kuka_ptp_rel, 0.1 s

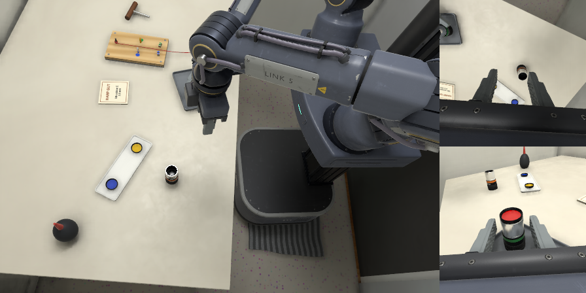R joints 61 93 56 112 -33 -1 95, 482 -19 46, 49 84 -22, 86 -50 -1, 50. L joints 18 31 39 93 -40 74 -137, 478 190 228, 0 1 -100, -17 99 1, 46. Torso joints 532. Camera 540 527 787, -14 -43 -89, -99 6 13

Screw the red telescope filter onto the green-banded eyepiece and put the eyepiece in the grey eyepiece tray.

R: GRIP(62.2)
